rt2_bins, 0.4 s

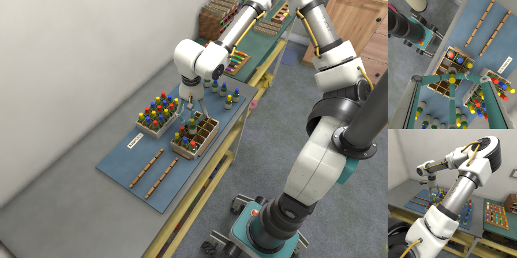R 458 19 975, 0 0 -100, 100 9 0, 13, tips 0 -13 199, 11 6 199, -11 6 199. Base. Camera 106 448 1666, 38 -47 -80, -78 -62 0

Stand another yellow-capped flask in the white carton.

0 128 128 128 128 128 128 255 128 130 127 126 126 126 131 126 126 128 128 128
